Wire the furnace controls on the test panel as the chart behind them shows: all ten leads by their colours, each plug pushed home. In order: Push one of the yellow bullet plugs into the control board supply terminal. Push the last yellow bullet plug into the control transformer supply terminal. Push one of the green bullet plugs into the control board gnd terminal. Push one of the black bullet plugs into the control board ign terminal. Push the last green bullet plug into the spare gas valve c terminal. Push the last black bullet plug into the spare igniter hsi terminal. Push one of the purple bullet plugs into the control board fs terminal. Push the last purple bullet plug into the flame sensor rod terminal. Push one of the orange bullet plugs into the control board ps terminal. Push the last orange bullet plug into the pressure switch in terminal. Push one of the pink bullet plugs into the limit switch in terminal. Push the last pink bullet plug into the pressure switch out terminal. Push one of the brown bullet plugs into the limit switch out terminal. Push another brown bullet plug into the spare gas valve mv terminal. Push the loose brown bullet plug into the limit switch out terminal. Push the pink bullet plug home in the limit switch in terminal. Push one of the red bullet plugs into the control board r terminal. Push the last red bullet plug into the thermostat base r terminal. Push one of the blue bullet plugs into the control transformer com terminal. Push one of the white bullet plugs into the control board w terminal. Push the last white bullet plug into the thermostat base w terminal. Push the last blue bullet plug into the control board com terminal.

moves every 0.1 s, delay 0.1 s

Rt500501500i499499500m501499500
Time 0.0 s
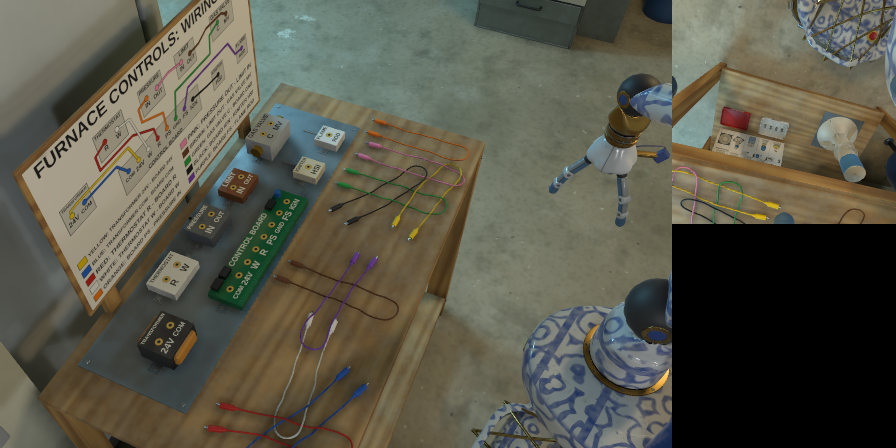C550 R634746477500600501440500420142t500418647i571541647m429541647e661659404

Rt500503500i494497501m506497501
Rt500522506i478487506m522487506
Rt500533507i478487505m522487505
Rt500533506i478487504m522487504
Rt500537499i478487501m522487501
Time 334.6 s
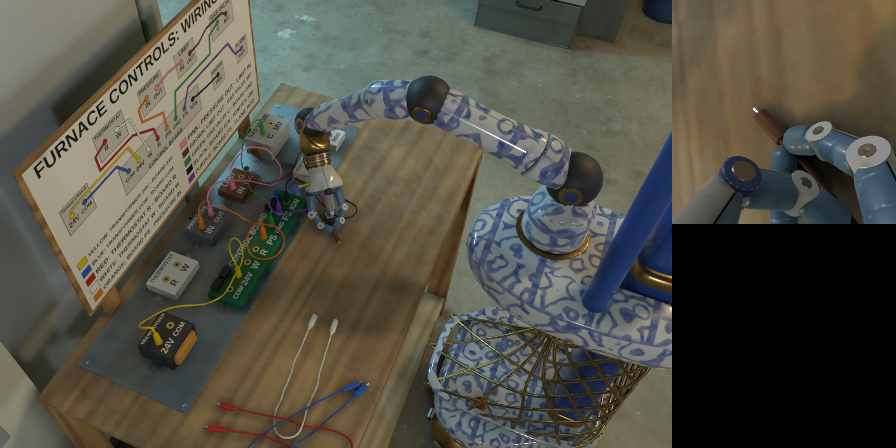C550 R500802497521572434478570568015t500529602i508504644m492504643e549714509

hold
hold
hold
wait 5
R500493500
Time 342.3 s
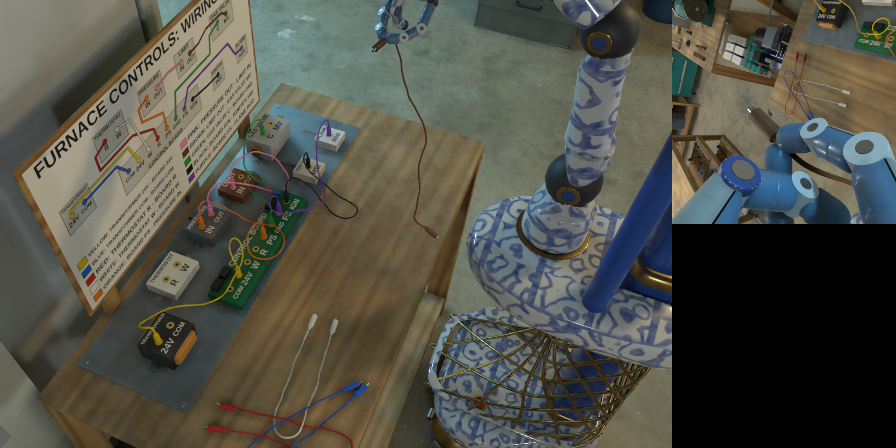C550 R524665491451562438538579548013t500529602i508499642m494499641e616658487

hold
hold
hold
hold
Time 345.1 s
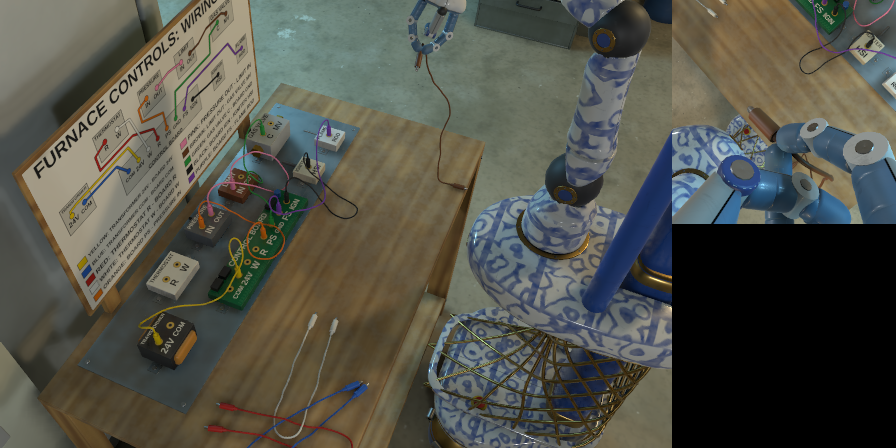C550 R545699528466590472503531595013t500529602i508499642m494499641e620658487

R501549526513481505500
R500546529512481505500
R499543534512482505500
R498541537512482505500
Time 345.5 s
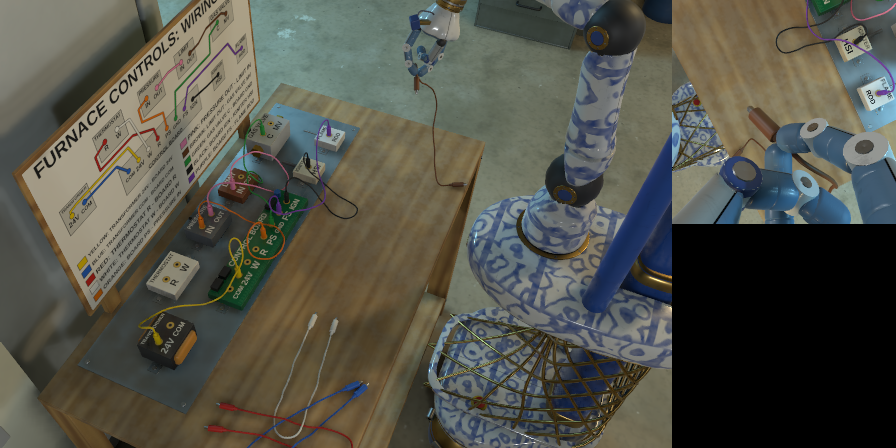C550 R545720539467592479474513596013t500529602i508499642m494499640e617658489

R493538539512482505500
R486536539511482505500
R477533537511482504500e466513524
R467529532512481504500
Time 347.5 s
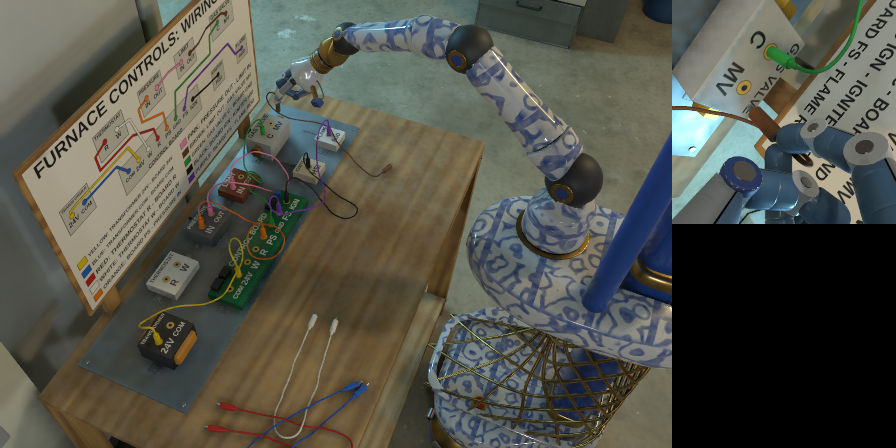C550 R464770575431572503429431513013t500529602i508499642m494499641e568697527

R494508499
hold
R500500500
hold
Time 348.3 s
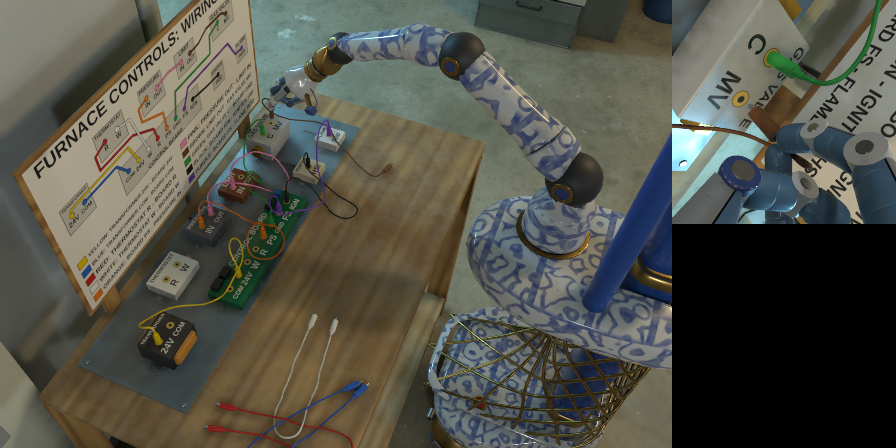C550 R461775576430571503429430512013t500529602i508499642m494499641e565702528

R499508500
R499505501
R497502502
R496502503
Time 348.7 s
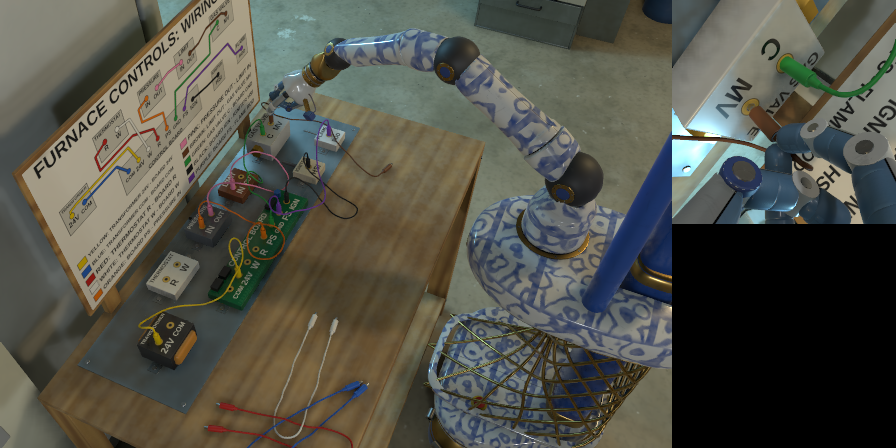C550 R460779576431572505429431511013t500529602i508499642m494499641e563704527

R496502503
R499502501
R501502499
R502502498
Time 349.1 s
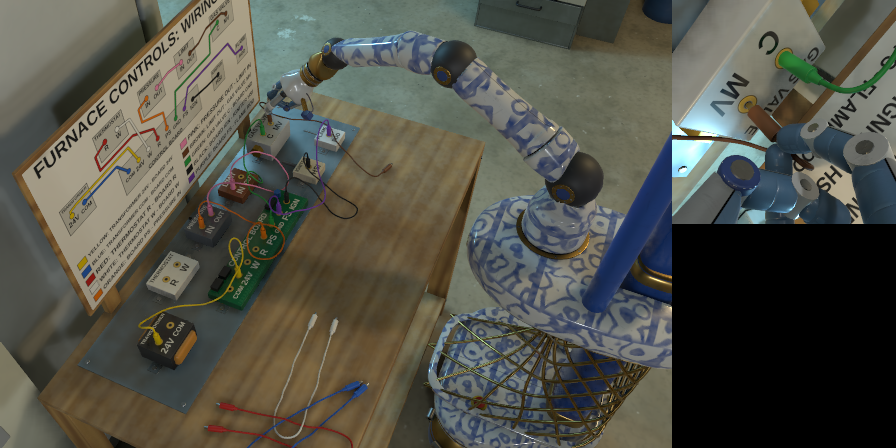C550 R458779577431572505429431511012t500529602i508499642m494499641e562706528

R502503498
hold
hold
Rt500499499
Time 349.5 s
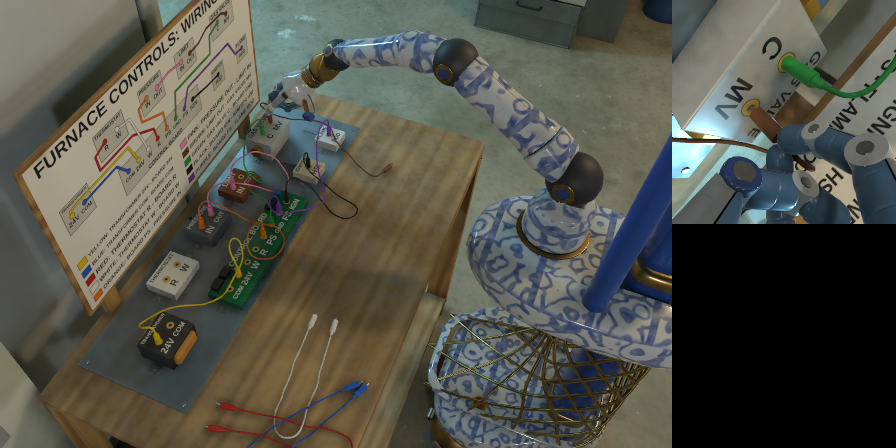C550 R459780577431572505429431511012t500529602i507500641m494500641e563705528

hold
hold
R502504500
R504507499t500501501
R503509500
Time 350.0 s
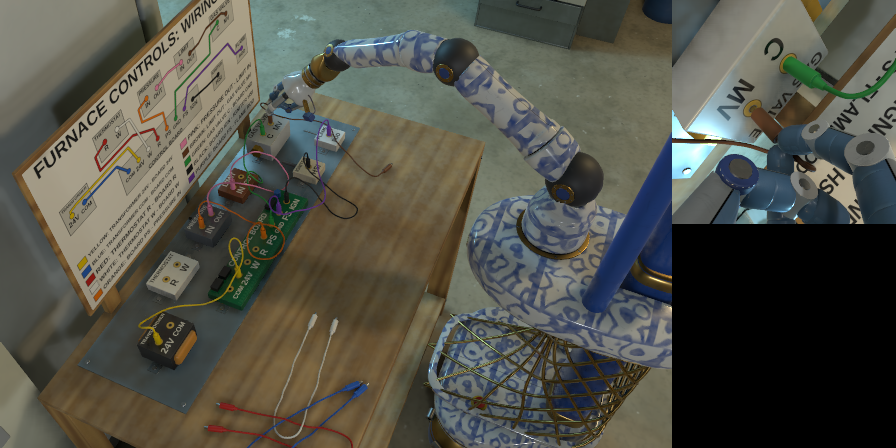C550 R460780576431572505429431511012t500528601i507501642m494501641e563705528

R501511501
R503512499
R505512497
R502510498
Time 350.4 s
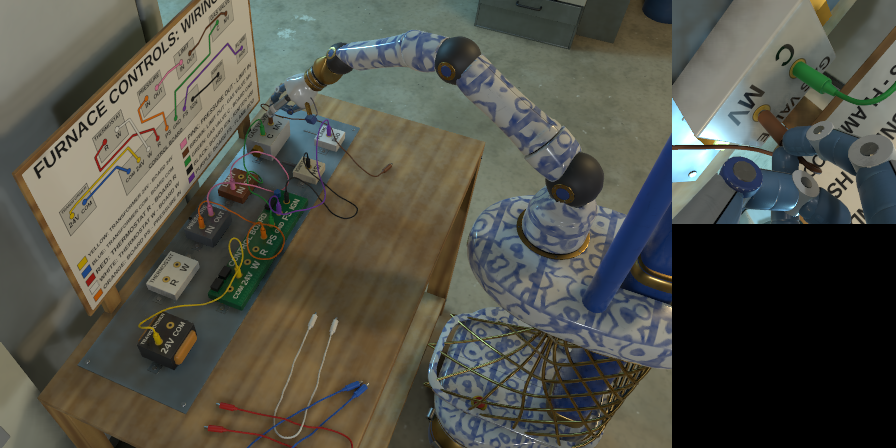C550 R461782576430571505429430511014t500529602i508504642m494504642e564704529

R498505501
R496502501
R496498501
R497495500
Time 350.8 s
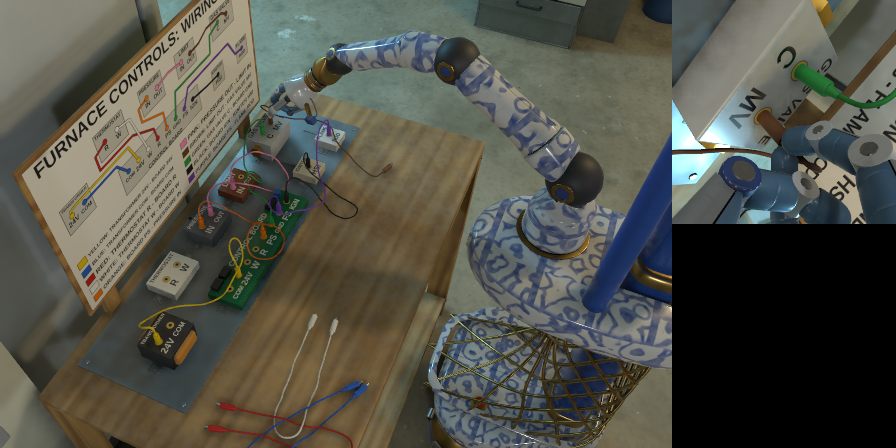C550 R460782576430572505429430511013t500529602i508502642m494503641e564705529

R498494500
R499494500
hold
hold
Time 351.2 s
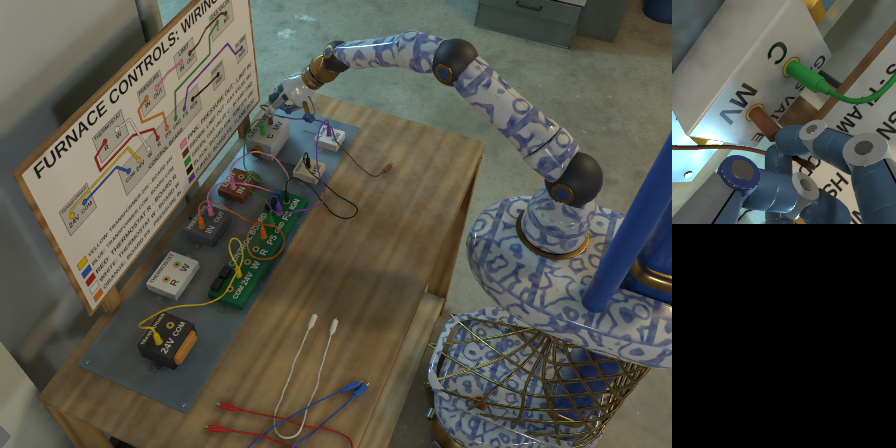C550 R459781576431572505428431511012t500529602i506499641m494499641e563705528

Rt500499499
Ri508504502m493504502
Ri512507502m488507502
Ri511507501m489507501
Ri509507504m491507504
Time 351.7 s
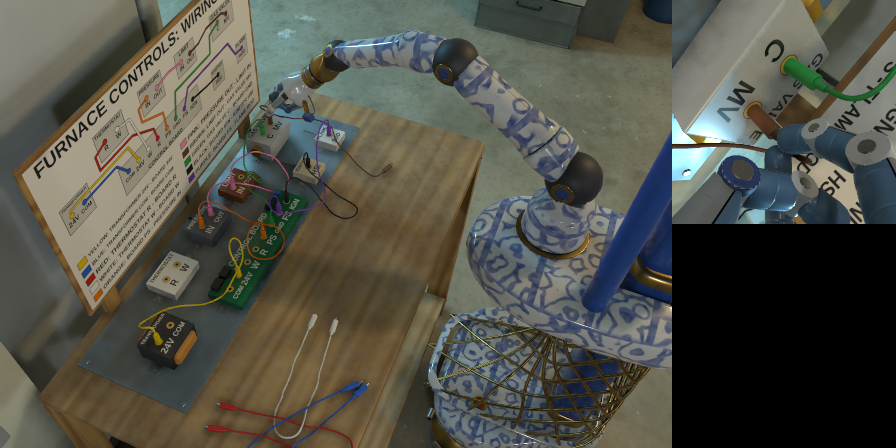C550 R459780576431572505429431511016t500528601i510501642m490501641e563705528

Ri501504504m499504504
R500501500t500501501i497502504m503502504
hold
hold
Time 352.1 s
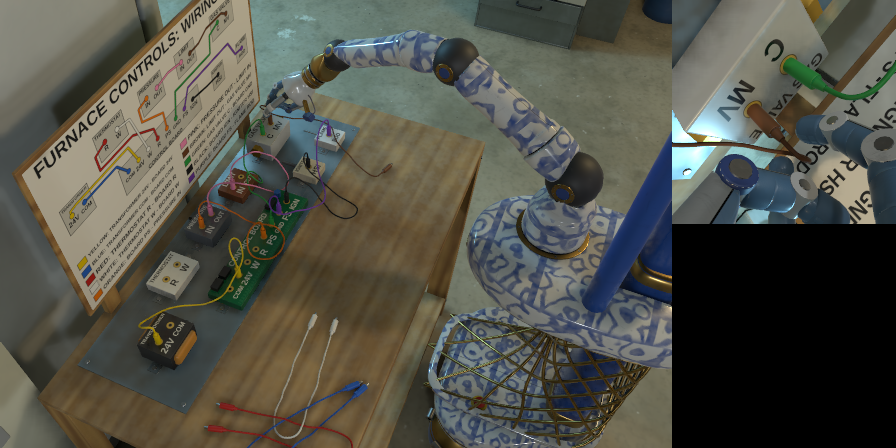C550 R459780576431572505429431511028t500528602i517508646m484508646e563705528

Ri498500500
hold
hold
R508494499
R517487498500500499500
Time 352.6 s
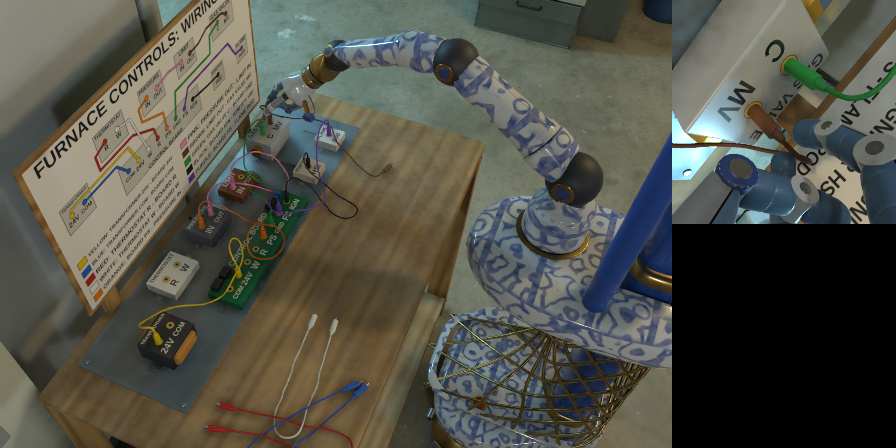C550 R459780576431572505429431511024t500529602i514507646m486507646e563705528

R528479495501500497500
R533476491502498493500
R533477486505495483500
R532481482509492473500
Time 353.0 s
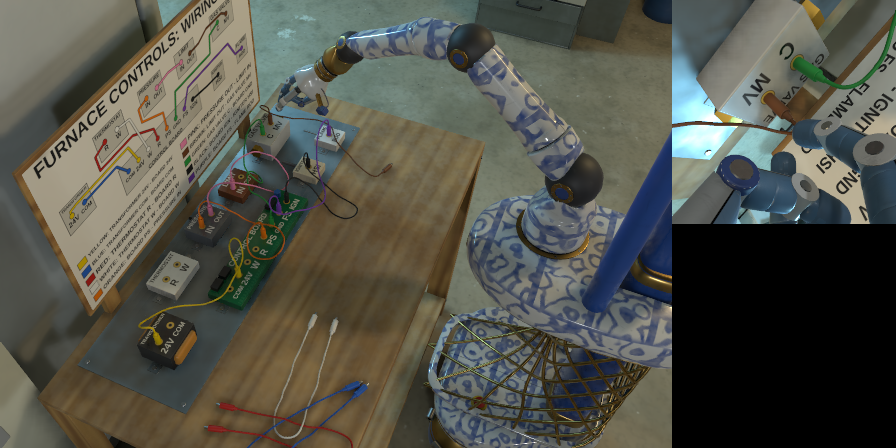C550 R470773574434575505426434509024t500529602i514507646m487507646e570693525

R532485477512488470500
R535489473513483470500
R541495467515479471500
R546499461515475473500
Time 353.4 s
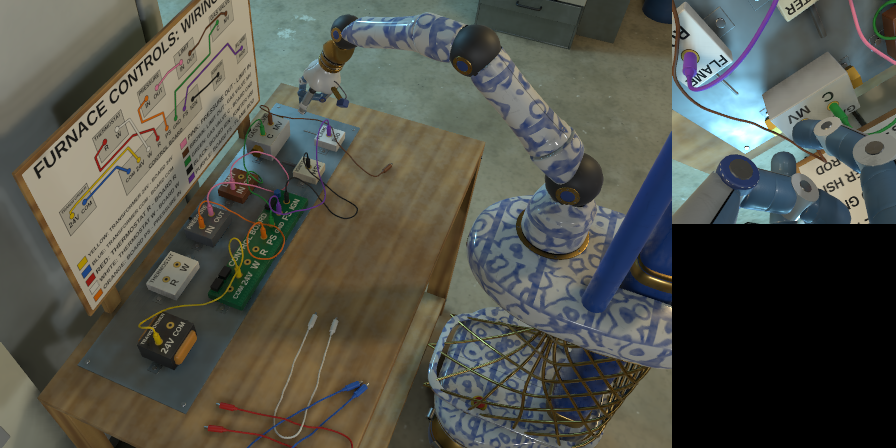C550 R485767565465593510407467486024t500529602i513508646m487507646e567685509

R548502458514474473500e509480458
R548507458513474472500e508484459
R546515460511474472500e504491465
R544522465510476471500
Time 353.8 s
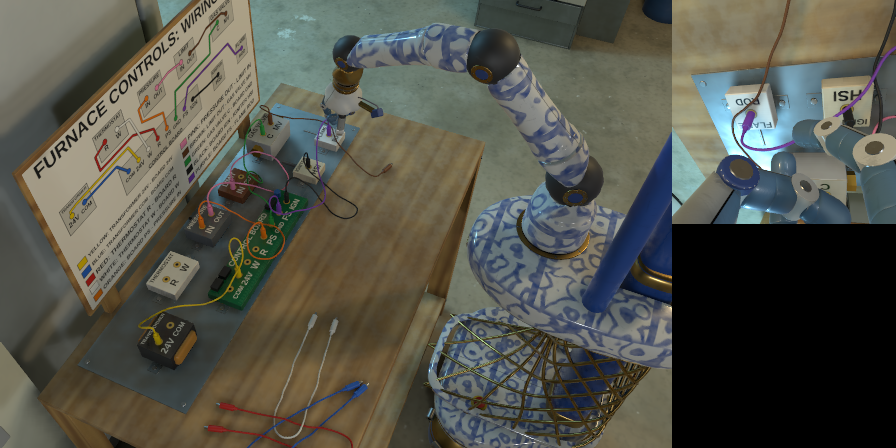C550 R506768548495597524415508449024t500529602i513508646m487507646e572676492

R537528473511481471500
R529530480514487471500
R521529486517493474500
R515526491518498478500
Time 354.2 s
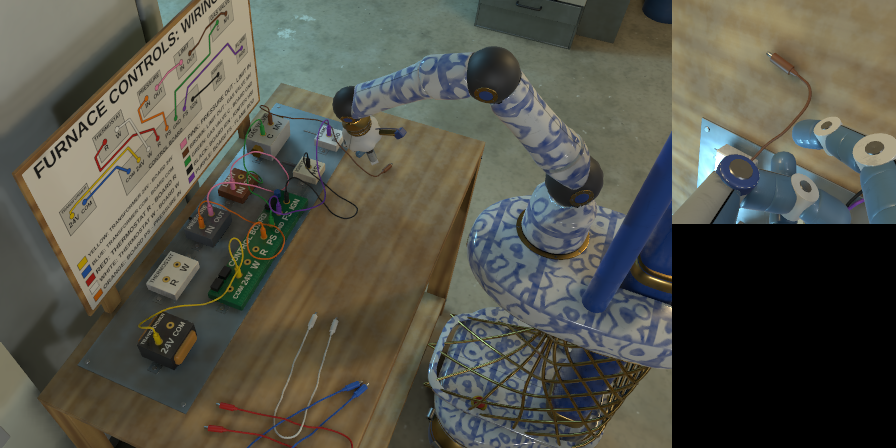C550 R523779537524588542443547433024t500529602i513508646m487507646e568678480

R512525494516500483500
R511525496513501487500
R509522497508501493500
R507518498503501497500
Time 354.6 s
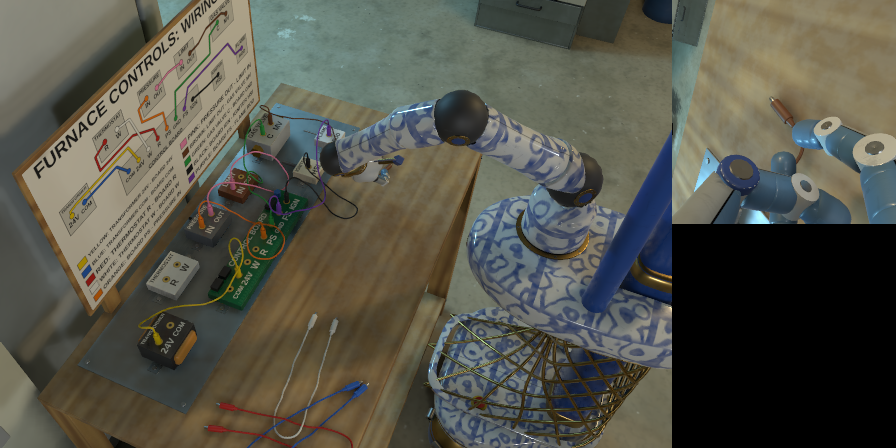C550 R529790534544567560460574446024t500529602i513508646m487507646e555693469

R505510500
R501503501500500500500
R500500500
hold
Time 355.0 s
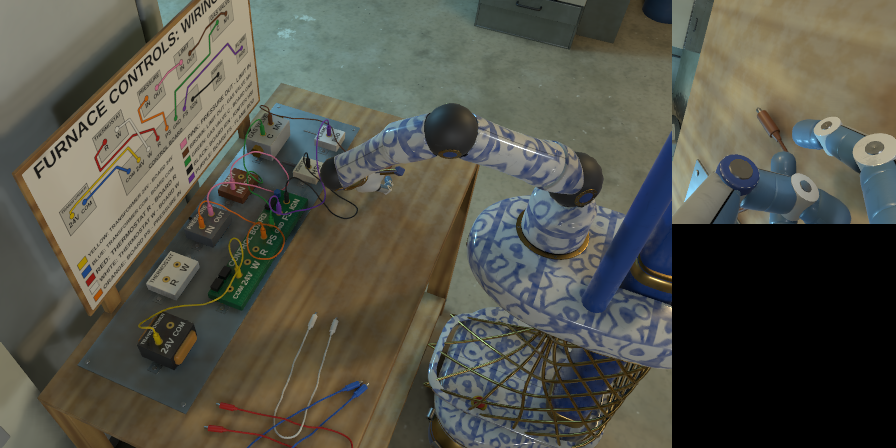C550 R531795534546564561462577448024t500529602i513508646m487507646e553697468

R500500501
R500502508500501500500
R499506516500502500500
R499511521500503500500
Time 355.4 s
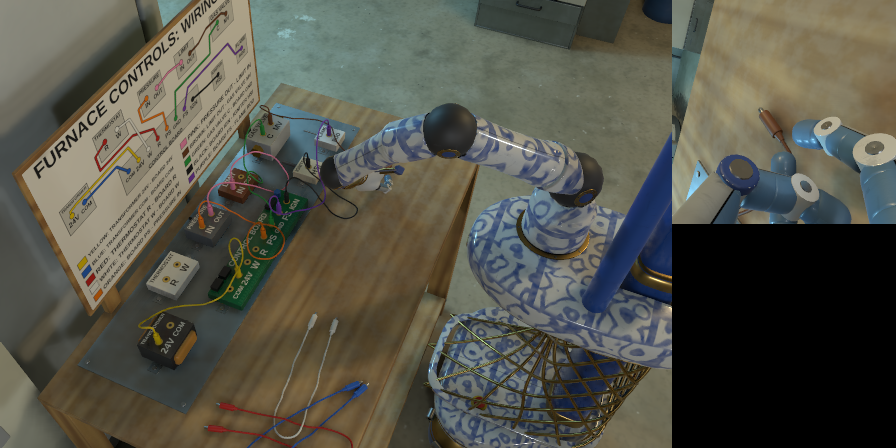C550 R531795536546564561461577449024t500529602i513508646m487507646e553698469

R499514521500504500500
R500514515
R500512508
R500507503500500501500
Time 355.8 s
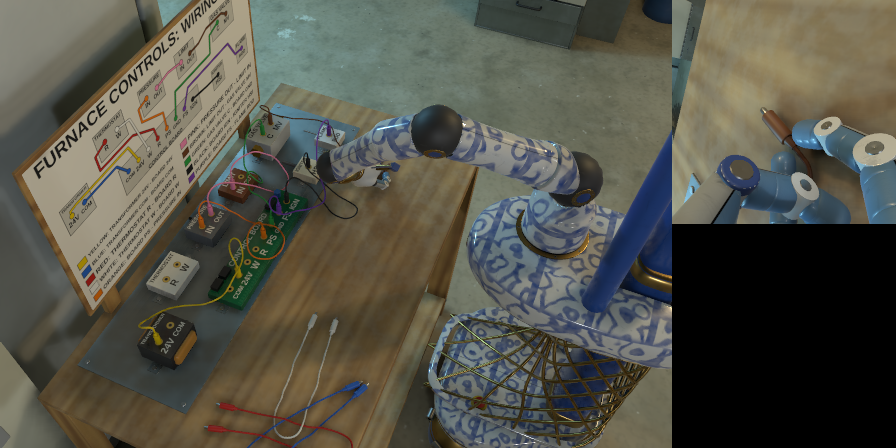C550 R531801544549564559459577450024t500529602i513508646m487507646e548704474

hold
Ri500502501m499502501
Ri500504501m499504502
Ri490498499m510497498
Ri480492488m519491488
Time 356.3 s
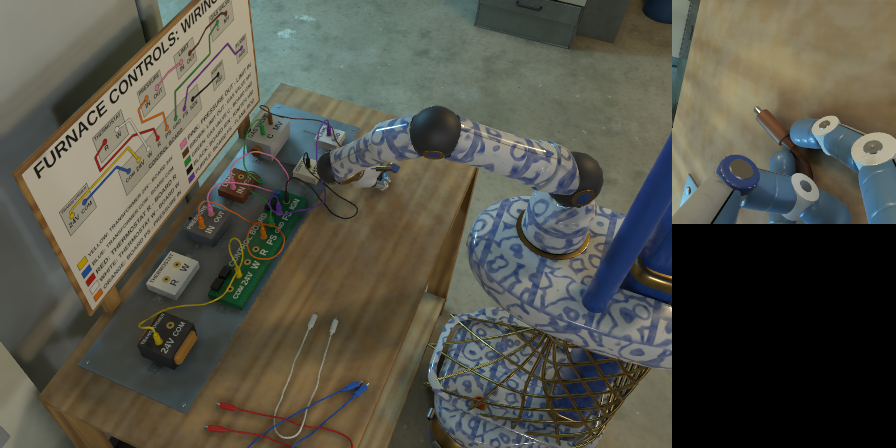C550 R531802544549564559459576450023t500529602i513506646m487506646e548705475

Ri482492488
Ri487494490
Ri488500493m513498491
Ri488502495m513500493
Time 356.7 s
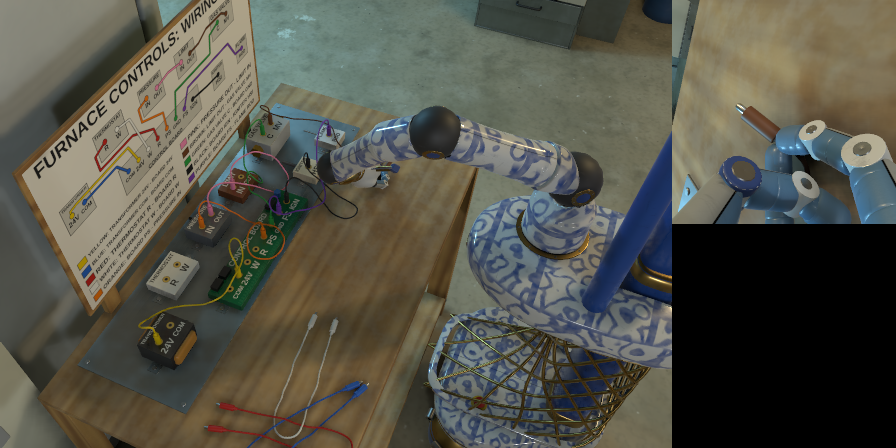C550 R531803544549564559459576450012t500529602i506499642m494499642e548705475

hold
hold
Ri489500494m513498492
hold
hold
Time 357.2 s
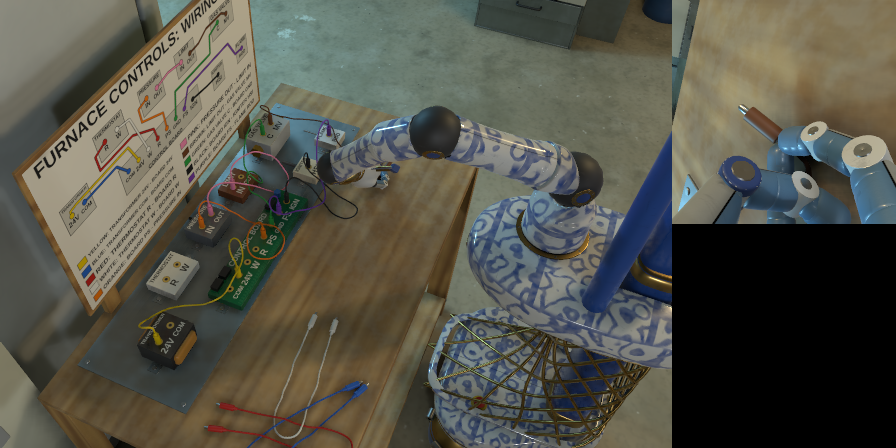C550 R531803544549564559459576450012t500529603i506501643m494501642e548705475

hold
Rt500499498i510506500m490506500
Rt500499499i509505499m491505499
Ri509505499m491505499
Rt500500501i509505502m491505502
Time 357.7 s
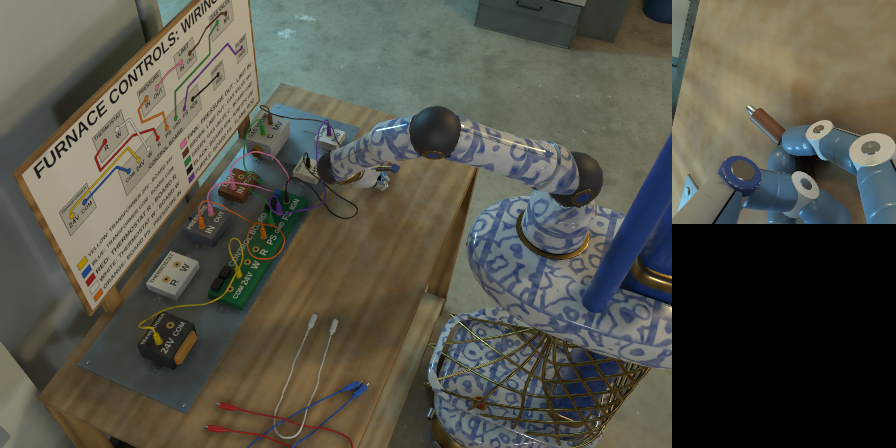C550 R531803544549564559459576450018t500528601i510504642m490504641e548705475

Ri503503504m497503504
Ri500502504m500502504
Ri496500503m503500503
Ri493500502m507500502
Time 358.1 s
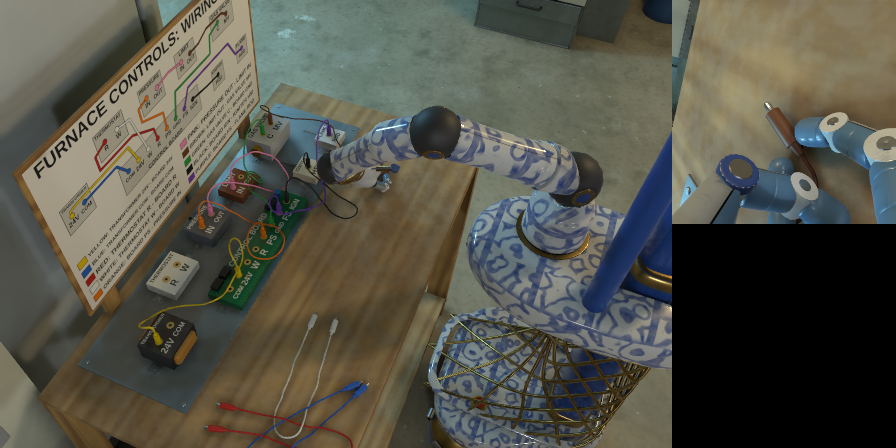C550 R531802544549564559459576450027t500528602i517507644m483507644e548704475

Ri492502502m508501502
Ri494504502m507503502
Ri498506502m503506502
Ri502508501m499508501
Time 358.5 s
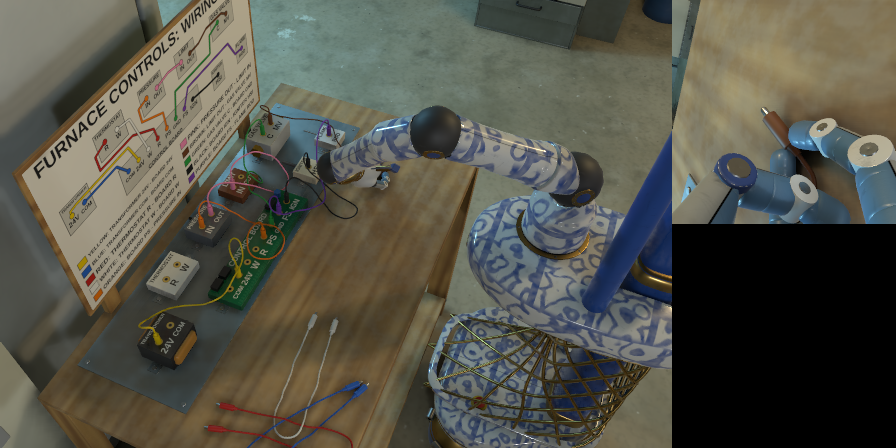C550 R531802544549564559459576451020t500528602i511506647m489506647e548704475

Ri504508501m496508501
Ri507509501m493508501
Ri510509501m490509501
Ri512509502m487509502
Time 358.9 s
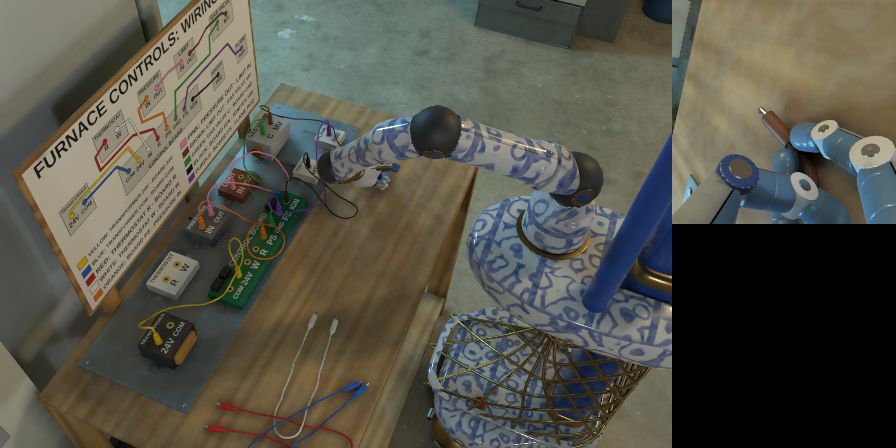C550 R531802544549564559459577451021t500528602i511508646m489508646e548704475

Rt500500499i513509503m486508503
Ri512508505m487507505
hold
hold
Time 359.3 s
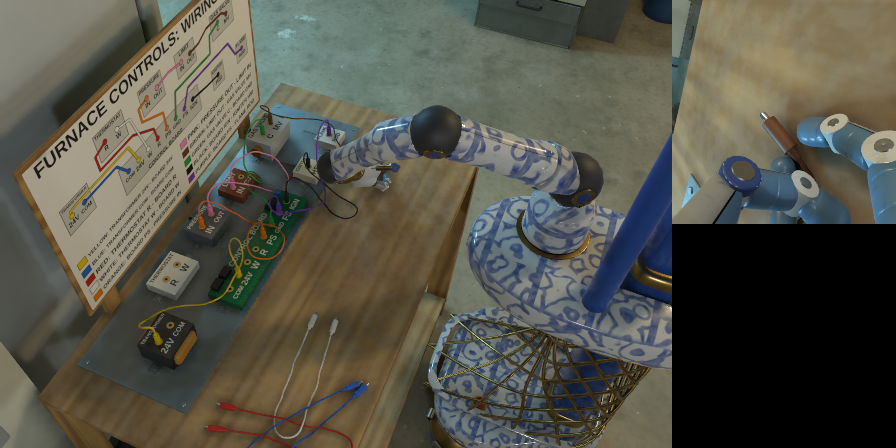C550 R531802544549564559459577451030t500528601i517509646m482509646e548704475

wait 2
Rt500500501i494500499m509500498
Ri490499498m514500497
Ri487500498m518500496
Ri487502498m516502496
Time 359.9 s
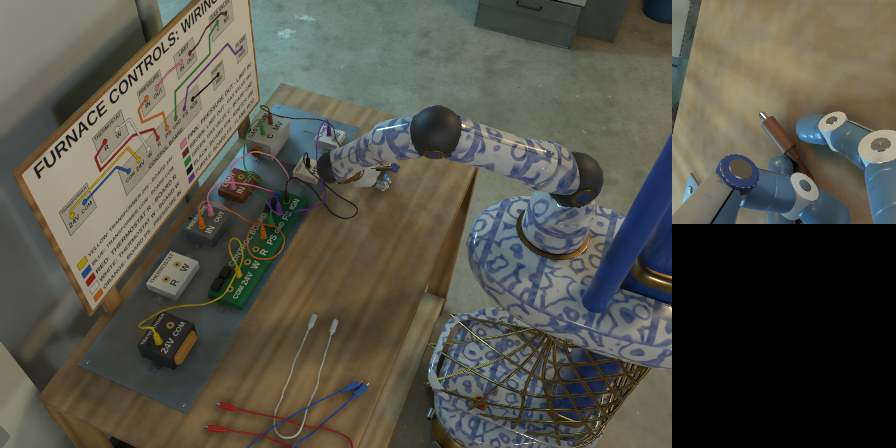C550 R531802544549564559459576450026t500528602i516507646m485507646e548704475

Ri493504500m508504499
Ri499506501m499505501
Ri504507501m491506502
Ri509509501m486505502
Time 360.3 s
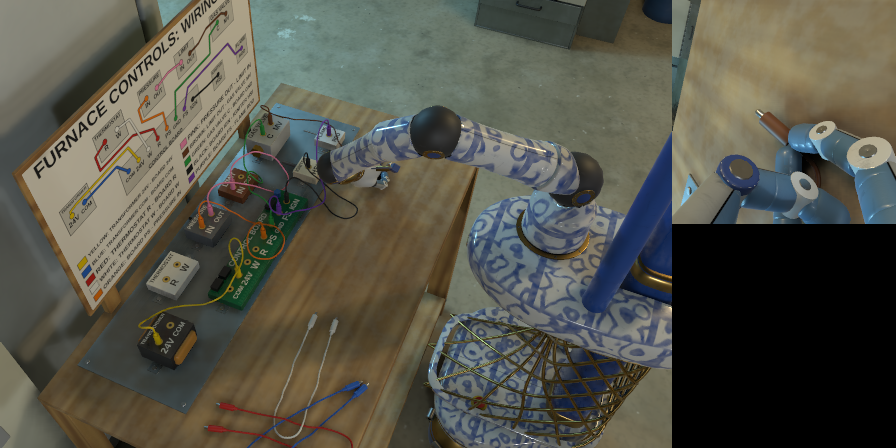C550 R531802544549564559459576451018t500528602i510507646m493508645e548704475

Rt500500499i510508500m484503502
Ri512507501m482503503
Ri515507503m483504504
Ri515507505m490505504
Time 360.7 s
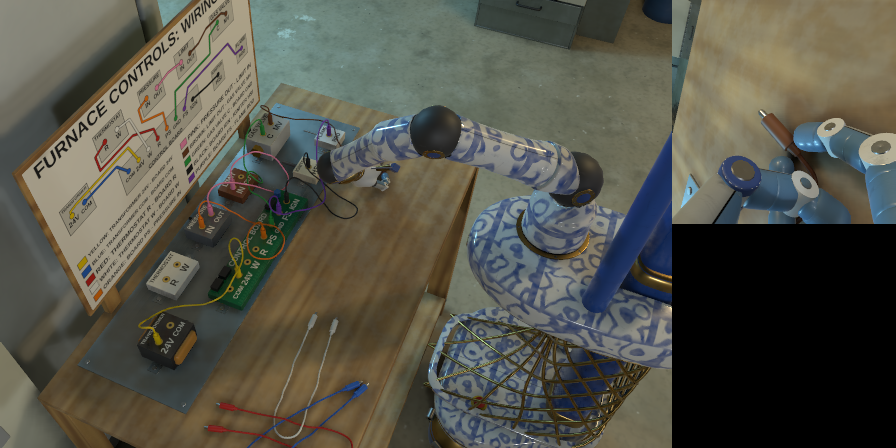C550 R531802544549564559459577451028t500528601i514509644m481508646e548704475

Rt500500501i508504505m501506504
R501503500i499502503m508507502
R501506501
hold
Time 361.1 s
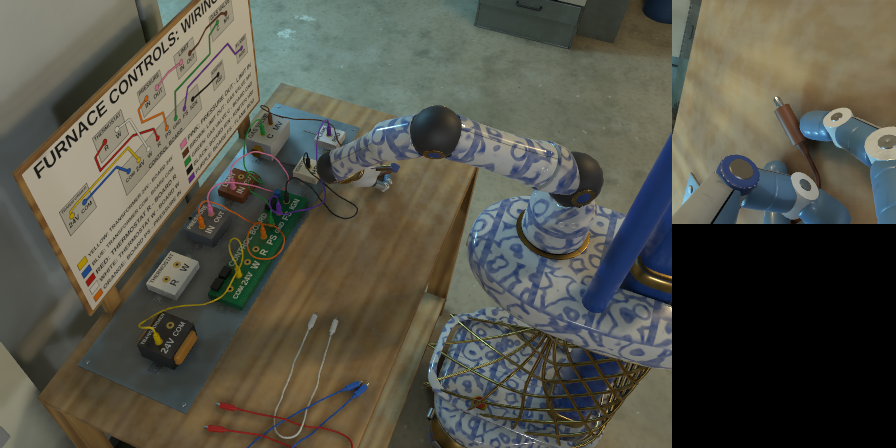C550 R531802544549564559459576451035t500528602i521508647m475507649e548704475

R502505501i493503500
Ri489506499
Ri486509498
Ri487512498
